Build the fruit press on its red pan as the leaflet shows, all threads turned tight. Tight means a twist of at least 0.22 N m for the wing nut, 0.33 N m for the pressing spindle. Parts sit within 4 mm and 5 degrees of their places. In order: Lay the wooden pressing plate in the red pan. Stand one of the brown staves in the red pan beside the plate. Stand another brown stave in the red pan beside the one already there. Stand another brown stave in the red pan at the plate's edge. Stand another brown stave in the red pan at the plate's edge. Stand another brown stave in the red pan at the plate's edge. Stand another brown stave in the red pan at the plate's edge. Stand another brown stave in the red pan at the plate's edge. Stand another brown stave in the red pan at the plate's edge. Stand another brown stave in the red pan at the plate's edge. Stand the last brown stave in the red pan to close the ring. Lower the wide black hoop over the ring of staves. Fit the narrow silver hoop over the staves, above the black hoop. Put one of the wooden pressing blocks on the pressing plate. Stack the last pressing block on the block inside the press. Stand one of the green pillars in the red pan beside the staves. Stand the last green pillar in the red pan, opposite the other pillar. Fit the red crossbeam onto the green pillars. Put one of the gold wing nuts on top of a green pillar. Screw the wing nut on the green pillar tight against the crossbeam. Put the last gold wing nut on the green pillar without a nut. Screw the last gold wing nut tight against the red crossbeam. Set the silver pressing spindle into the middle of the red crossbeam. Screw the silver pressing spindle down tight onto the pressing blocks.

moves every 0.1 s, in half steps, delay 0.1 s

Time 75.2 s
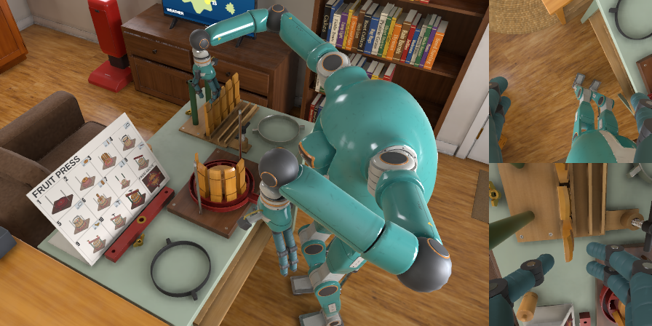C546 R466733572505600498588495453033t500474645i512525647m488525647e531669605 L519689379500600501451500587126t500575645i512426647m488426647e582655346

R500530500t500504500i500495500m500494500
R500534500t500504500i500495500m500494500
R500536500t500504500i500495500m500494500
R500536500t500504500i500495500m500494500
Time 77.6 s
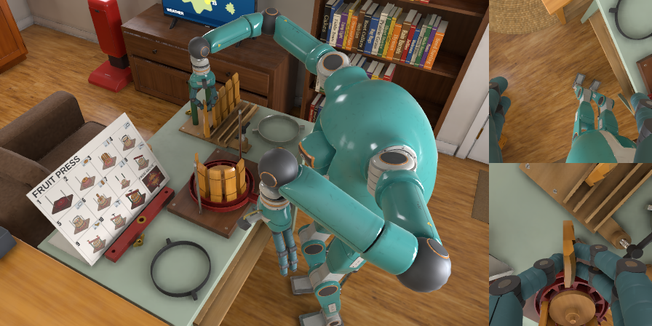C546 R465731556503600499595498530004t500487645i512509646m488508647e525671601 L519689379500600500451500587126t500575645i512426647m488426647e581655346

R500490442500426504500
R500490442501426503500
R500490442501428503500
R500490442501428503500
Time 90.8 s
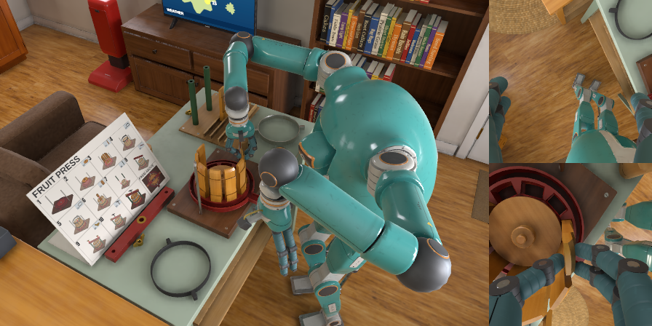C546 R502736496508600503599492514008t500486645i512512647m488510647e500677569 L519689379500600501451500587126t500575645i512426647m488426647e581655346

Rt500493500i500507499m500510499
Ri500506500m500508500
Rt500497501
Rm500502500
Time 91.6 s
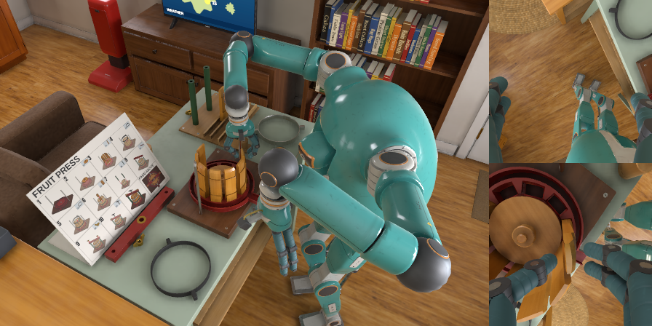C546 R502733496508600503599492514030t500476645i512523646m488523647e500676569 L519689379500600501451500587126t500575645i512426647m488426647e581655346

R457456543500512500500
R433480568499516502500e529482550
R418498585499518502500
R419504596499520502500
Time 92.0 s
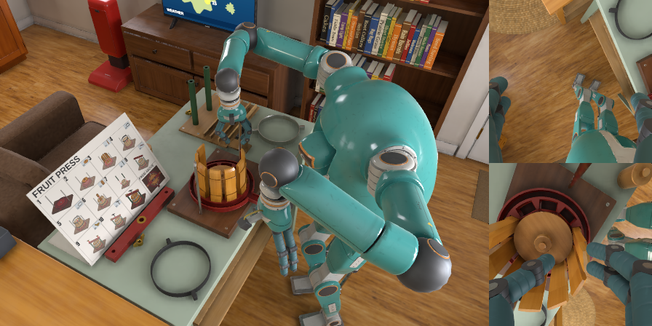C546 R493725504508600502600492506033t500474645i512525646m488525647e505671577 L519689379500600501451500587126t500575645i512426647m488426647e582655346

R431508604501520503500
R452508612501520503500
R471506617501520503500
R488506624501520503500
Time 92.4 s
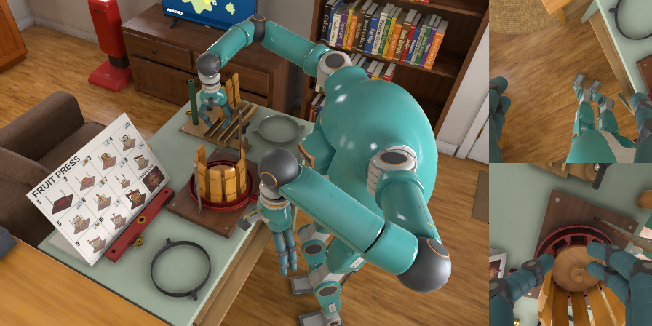C546 R478726527507600501599493491033t500474645i512525646m488525647e514671591 L519689379500600501451500587126t500575645i512426647m488426647e582655346

R501506625499520502500
R505506625499520502500
R506506623500520500500
R506506623500520500500
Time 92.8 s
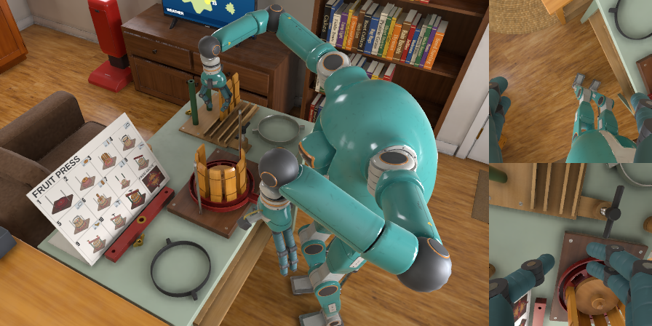C546 R477728555506600499597494476033t500474645i512525646m488525647e530668605 L519689379500600501451500587126t500575645i512426647m488426647e582655346

R505506625501520503500
R506508623501520503500
R505512616500520500500
R504518591500516500500
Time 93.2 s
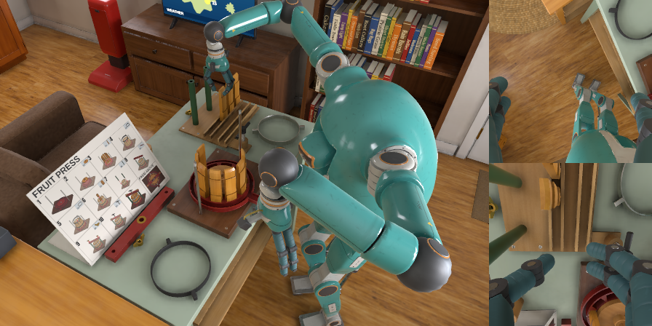C546 R478729582505600498592495461033t500474645i512525646m488525647e545664612 L519689379500600501451500587126t500575645i512426647m488426647e582655346

R502520559500510500500
R499512529
R501504507502502501500
hold
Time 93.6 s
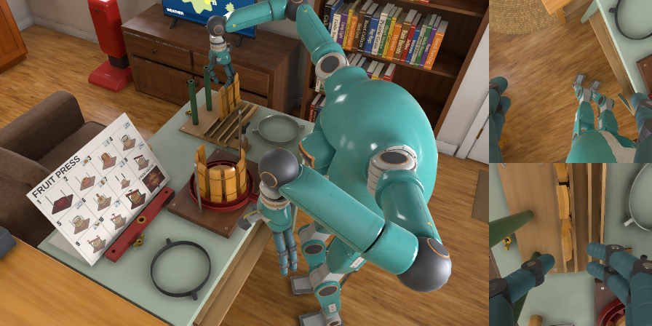C546 R479733596505600497588494454033t500474645i512525646m488525647e549663613 L519689379500600501451500587126t500575645i512426647m488426647e582655346

hold
R498514499t500504500i500495500m500495500
R498528499500498500500
R500536500t500504500i500495500m500495500
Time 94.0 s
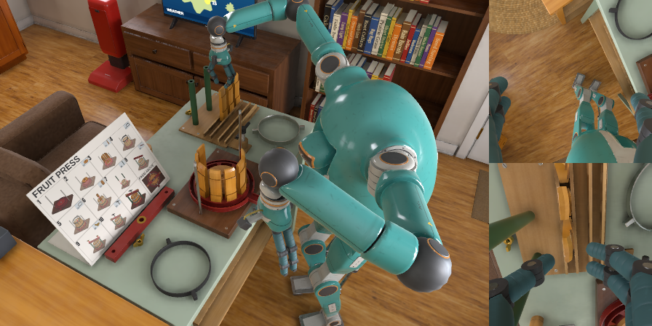C546 R479734596504600498588495453031t500475645i512524646m488524647e549663613 L519689379500600501451500587126t500575645i512426647m488426647e582655346

R500538500t500504500i500495500m500495500
R500538500t500504500i500495500m500495500
R500532500t500504500i500495500m500495500
R500518500t500504500i500495500m500495500
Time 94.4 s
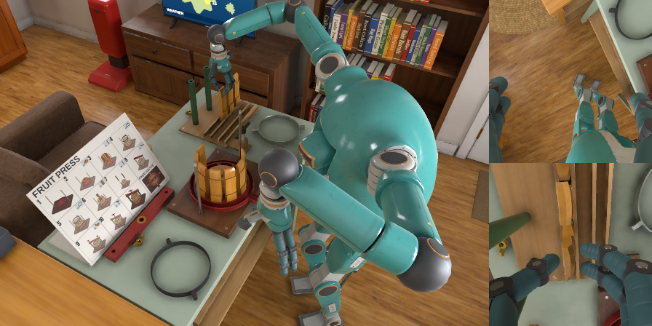C546 R479742596504600498589495454020t500480645i512518646m488518647e548665613 L519689379500600501451500587126t500575645i512426647m488426647e582655346

Rt500504500i500495500m500495500
Rt500504500i500495500m500494500
Rt500504500i500495500m500494500
Rt500499500i500495500m500494500
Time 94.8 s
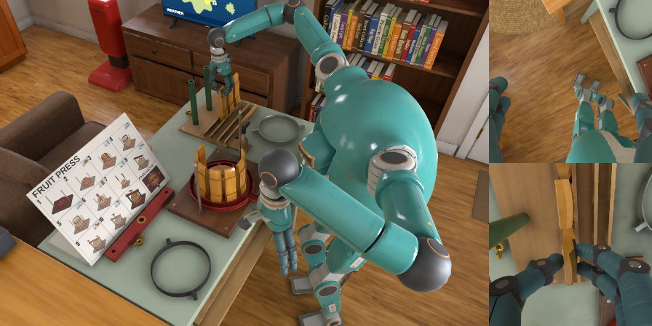C546 R479744596504600497589495454009t500485645i512512647m488512647e547666613 L519689379500600501451500587126t500575645i512426647m488426647e582655346

Rt500505498i500496498m500495498
R500502500t500517492i500489494m500489494
Rt500527486i500483491m500482490
R500496500t500527484i500481490m500481489
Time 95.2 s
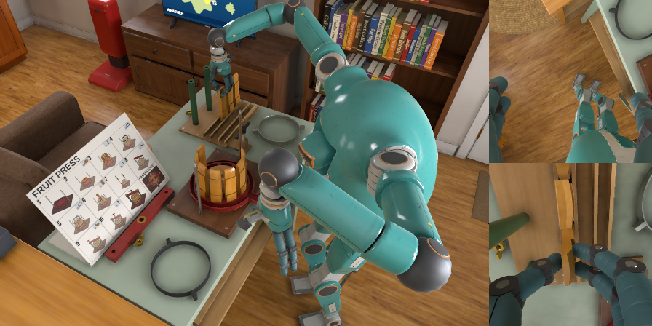C546 R479744596504600498589495454006t500486645i512509646m488509647e547666613 L519689379500600501451500587126t500575645i512426647m488426647e582655346

R500478500t500526485i500480490m500480489
R500458496500496500500
R498450477499476502500t500525486
R498452454499454502500
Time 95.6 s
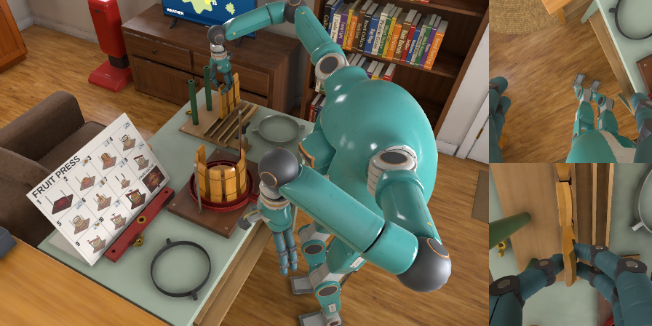C546 R479740596504600498589495455004t500487644i512509646m488509646e548665613 L519689379500600500451500587126t500575645i512426647m488426647e582655346

R497466434499438502500e486492493 Le502500501
R496478418499430502500
R494486412499428502500
R496488413499428502500
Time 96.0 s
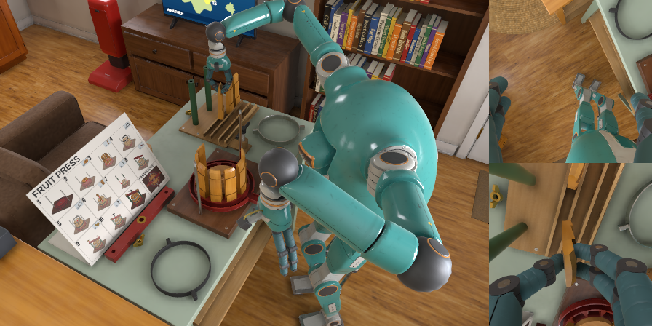C546 R478732583503600499600496496004t500487644i512509646m488509646e545664612 L519689379500600501451500587126t500575645i512426647m488426647e582655346

R495488411499428502500
R495486411501428503500
R496488413499428502500
R496488413499428502500
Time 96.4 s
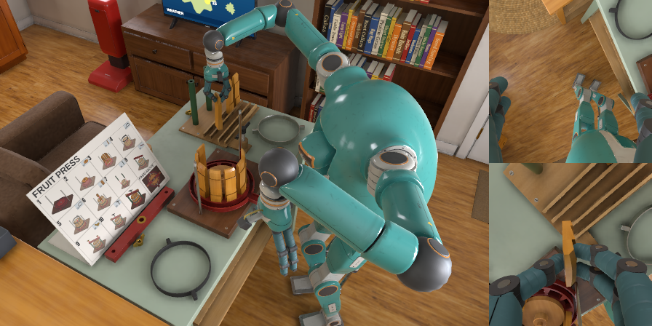C546 R477729563502600501587498549004t500487644i512509646m488509646e536667608 L519689379500600500451500587126t500575645i512426647m488426647e582655346

R496488413499428502500
R494486412502430501500e444506459
R494488412502430501500
R495488411502428501500
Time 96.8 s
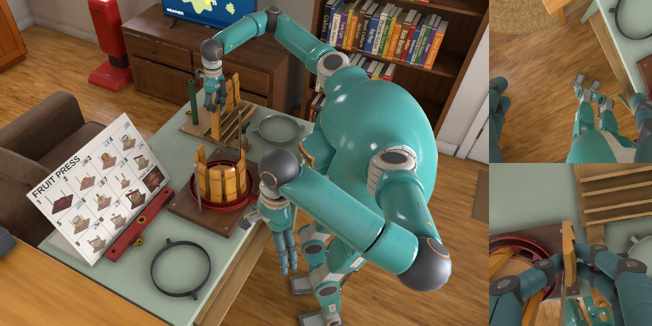C546 R476727544501600502549498587004t500487644i512509646m488509646e524669600 L519689379500600500451500587126t500575645i512426647m488426647e582655346

R496488413502428501500
R495488415502430501500
R494490412503430499500
R496494418503432499500
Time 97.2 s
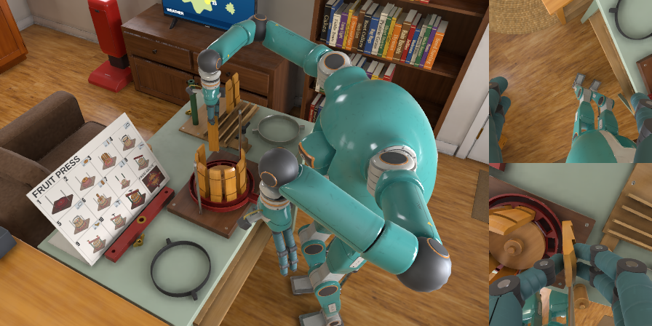C546 R474724525499600504496496600004t500487644i512509646m488509646e512671588 L519689379500600500451500587126t500575645i512426647m488426647e582655346

R497508443501448498500
R499518470500466500500
R499516488500482500500
hold
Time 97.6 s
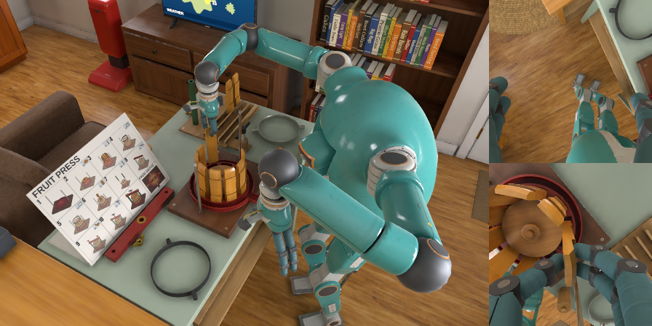C546 R474725512498600505460495591004t500487644i512509646m488509646e505674578 L519689379500600500451500587126t500575645i512426647m488426647e582655346

hold
hold
R501504503505500498500
R500510504509498495500
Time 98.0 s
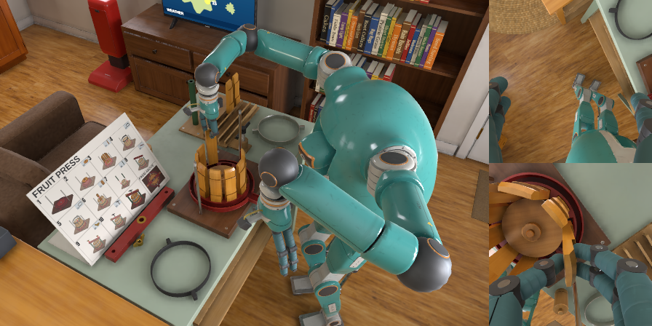C546 R474726512498600505455495589004t500487644i512509646m488509646e505674578 L519689379500600501451500587126t500575645i512426647m488426647e582655346

R499518502
R500522500503500499500
R500526500e499504497
R500526500
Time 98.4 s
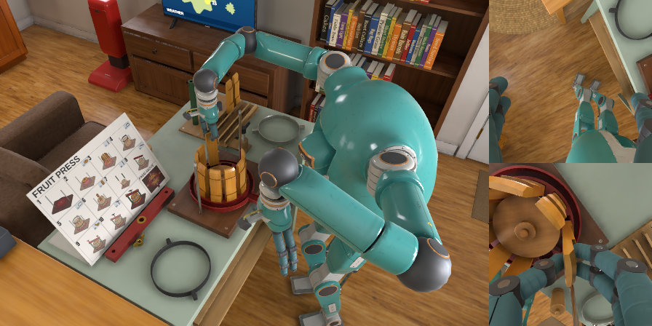C546 R474730512500600509455492589004t500487644i512509646m488509646e504676576 L519689379500600501451500587126t500575645i512426647m488426647e582655346

R500524500
R501526498
R502528501
R503536504
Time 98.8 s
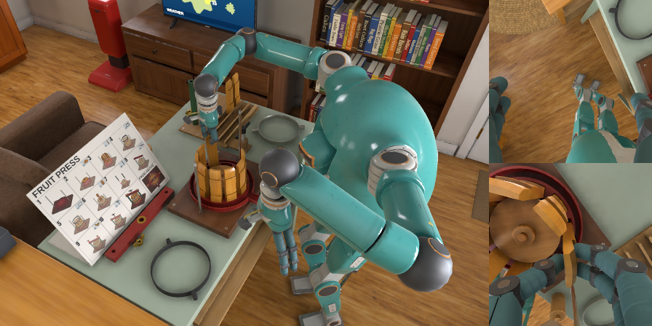C546 R473733512499600509455492589004t500488644i512510646m488509646e504677576 L519689379500600501451500587126t500575645i512426647m488426647e582655346

R505536504
hold
hold
R505516504501500498500
R504502502500500500500
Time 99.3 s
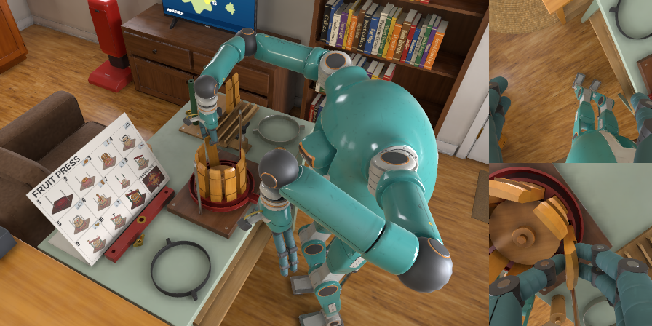C546 R473735511499600509455492589004t500489643i512511646m488510645e503677576 L519690379500600501451500587126t500575645i512426647m488426647e581655346

R502494501498500504500
R504488502495500506500
R505484503493500510500
R505488503493500510500
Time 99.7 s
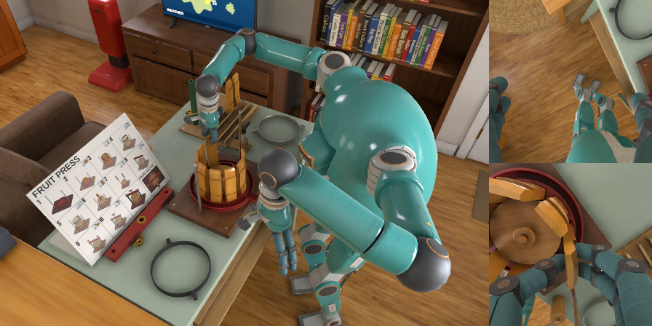C546 R473733511497600507455492589004t500489643i512511646m488510646e504677577 L519689379500600501451500587126t500575645i512426647m488426647e582655346

R503496504
hold
R500500500
hold
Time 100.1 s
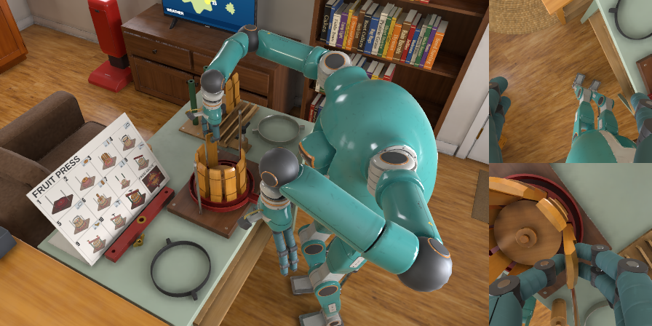C546 R474732512492600504455493589004t500489643i512511646m488510646e506676580 L519689379500600500451500587126t500575645i512426647m488426647e582655346

hold
R499502497503500499500
R497506496504500497500
R498514499
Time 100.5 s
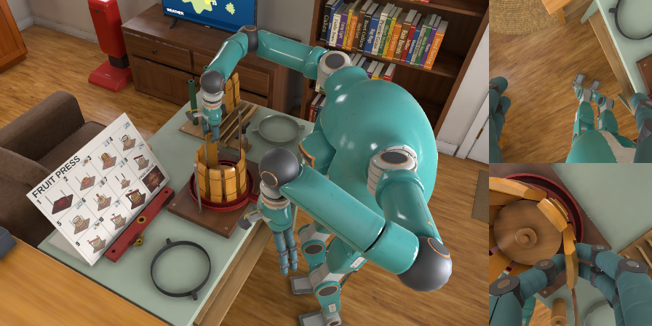C546 R474732512493600505455492589004t500489643i512511646m488510646e505676579 L519689379500600500451500587126t500575645i512426647m488426647e582655346

R500518500
R500522500
R500522500
R500522500
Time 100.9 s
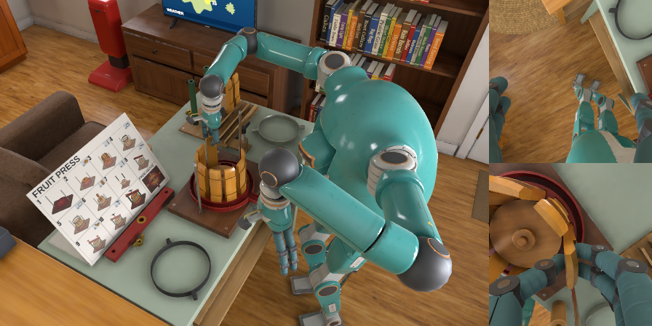C546 R474736512494600506455492589004t500489643i512511646m488510646e505678579 L519689379500600500451500587126t500575645i512426647m488426647e582655346

R500518500
R500512500
hold
hold
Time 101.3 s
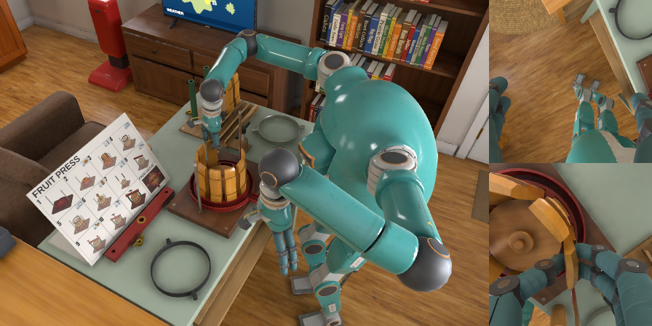C546 R474739512494600506455492589004t500489643i512511646m488510646e505680579 L519689379500600500451500587126t500575645i512426647m488426647e582655346

hold
Rt500513495i500489496m500488496
R500502500t500499500i500499500m500499500
Rt500499500i500501500m500501500
Rt500498500i500503500m500503500
Rt500497499i500504499m500504499
Rt500494500i500507500m500507500
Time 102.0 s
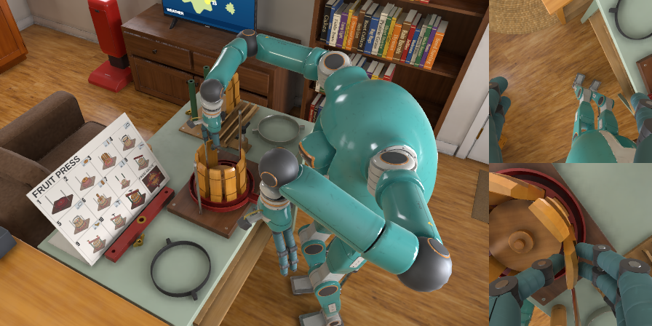C546 R474739512494600506455492589010t500486644i512513647m488513646e505680579 L519689379500600501451500587126t500575645i512426647m488426647e582655346

Rt500494501
Rt500497501
Rt500496501i500504500m500504500
R500482500t500494501i500506500m500506500
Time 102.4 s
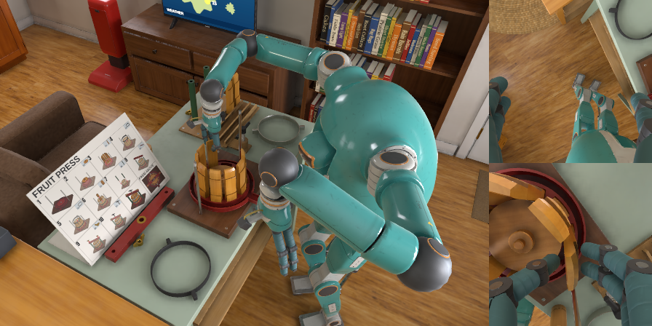C546 R474739512494600506455492589022t500480645i512519647m488519646e505680579 L519689379500600501451500587126t500575645i512426647m488426647e582655346

R500458500
R500436504500514500500m500504500
R502428510497532501500
R507444541496550500500
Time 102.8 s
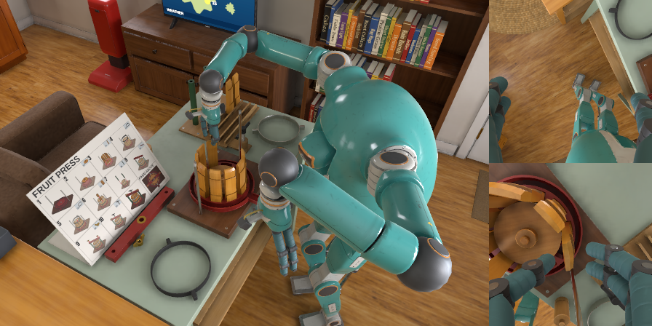C546 R474729512494600506462492592032t500475645i512525647m488524646e505676579 L519689379500600501451500587126t500575645i512426647m488426647e582655346

R510470580496566500500
R512494602494574499500
R513504605494572499500
R513508606496572498500e571480568
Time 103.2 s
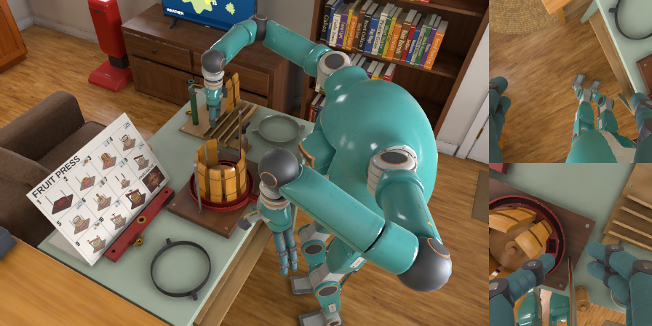C546 R476724530496600504511497599033t500474645i512525647m488525646e514671590 L519689379500600501451500587126t500575645i512426647m488426647e582655346

R512508604496572498500
R512508604496574498500
R514510603496574498500
R513510605496574498500
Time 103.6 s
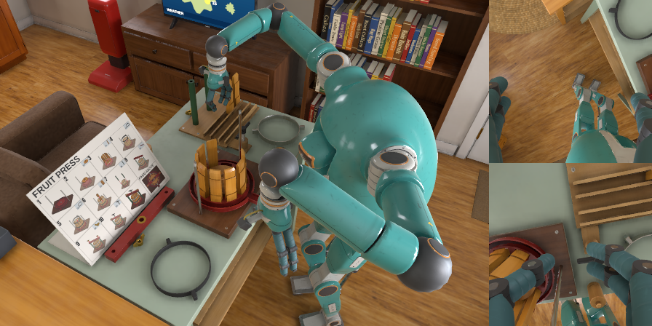C546 R479725553499600502562499579033t500474645i512525647m488525646e530667604 L519689379500600501451500587126t500575645i512426647m488426647e582655346

R512508604496572498500
R512508604499572497500
R512508602500572496500
R512508604499572497500
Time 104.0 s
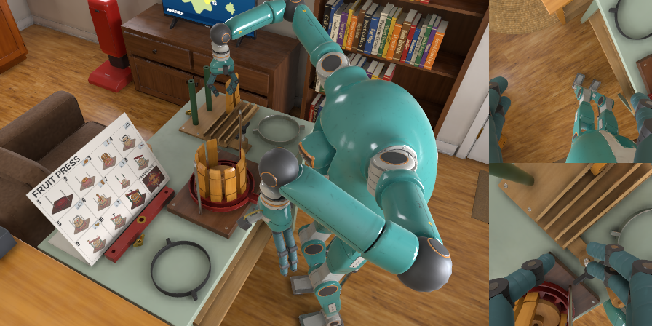C546 R481727573501600500591499541033t500474645i512525647m488525646e545663611 L519689379500600501451500587126t500575645i512426647m488426647e582655346

R512510604499572497500
R512512604500572496500
R512512599500570496500
R510516580502560496500
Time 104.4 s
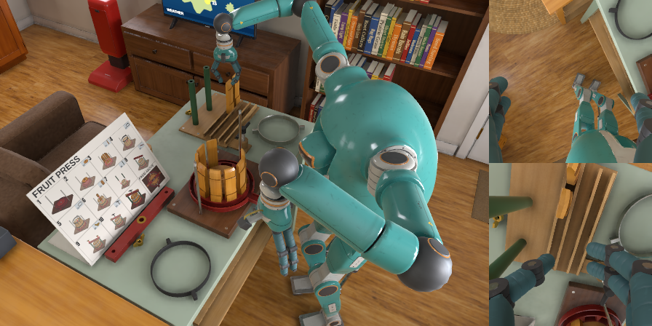C546 R484730598503600498598496480033t500474645i512525647m488525646e555660614 L519689379500600501451500587126t500575645i512426647m488426647e582655346

R507522555502544496500
R504516529501524498500
R502506510
hold
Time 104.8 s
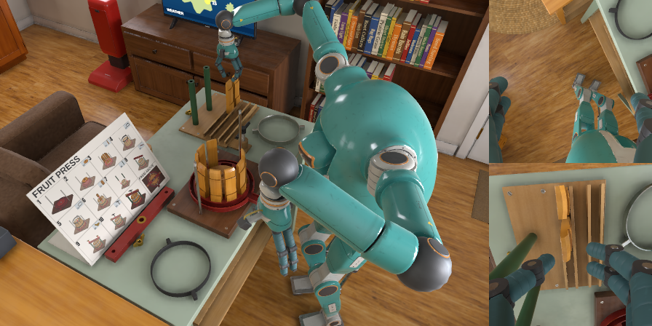C546 R486733609505600497588494453033t500474645i512525647m488525646e557659614 L519689379500600501451500587126t500575645i512426647m488426647e582655346

hold
R496520503t500505500i500495500m500496500
R496540505500498500500
R496550503t500505500i500495500m500496500
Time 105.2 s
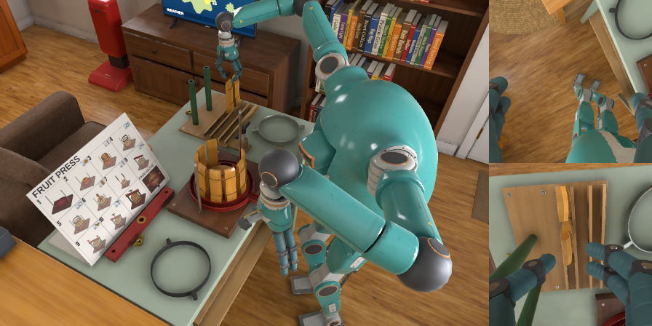C546 R485736609505600497588495454029t500477646i512523647m488523646e556660614 L519689379500600501451500587126t500575645i512426647m488426647e582655346

R499546502t500505500i500495500m500496500
R500528500t500505500i500495500m500496500
R500508500t500505500i500495500m500496500
Rt500505500i500495500m500496500
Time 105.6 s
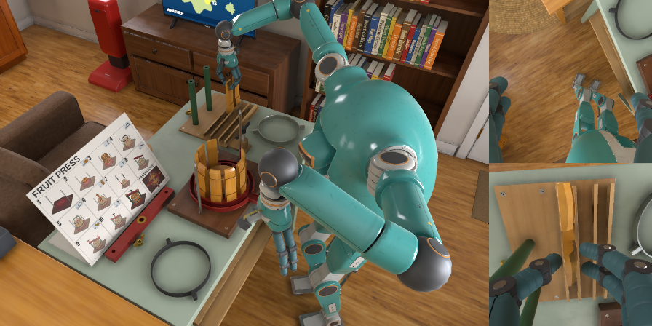C546 R485744609505600497589495454017t500483645i512517647m488519646e554662614 L519689379500600501451500587126t500575645i512426647m488426647e582655346

Rt500505500i500495500m500496500
Rt500505500i500495500m500496500
Rt500505500i500494500m500496500
Rt500500499i500499499m500495500
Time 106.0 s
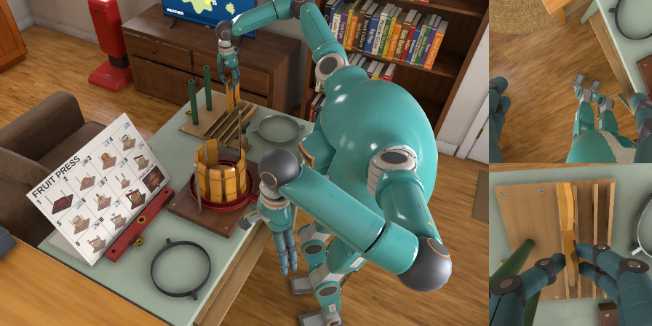C546 R485744609505600497589495454008t500488646i512512647m488515647e554662614 L519689379500600501451500587126t500575645i512426647m488426647e582655346

Rt500510495i500491496m500493497
Rt500521489i500484492m500486494
Rt500529483i500478489m500481490
R500496500t500527484
